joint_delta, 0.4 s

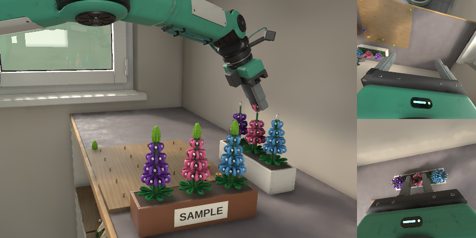R joints 103 36 -111 70 -95 56 39, 833 -310 193, 50 -2 -86, -3 -100 1, 29. L joints 118 18 -91 72 -67 105 -123, 626 62 431, 0 0 -100, 0 100 0, 110. Torso joints 601. Base. Camera 315 -996 358, 38 89 -25, 92 -39 2

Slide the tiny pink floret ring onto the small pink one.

R485497495500488488510515 B500500500
